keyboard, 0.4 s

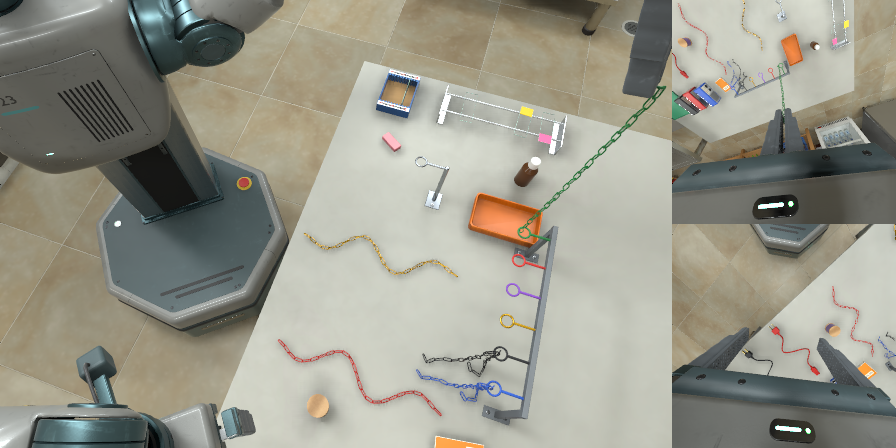R -179 619 -26, 0 100 0, 94 0 35, 128. L 274 321 284, 30 94 -17, 56 -3 83, 5. Camera 797, -1 92 40, 100 1 0

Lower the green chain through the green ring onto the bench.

L> d6 f2 w3 x5
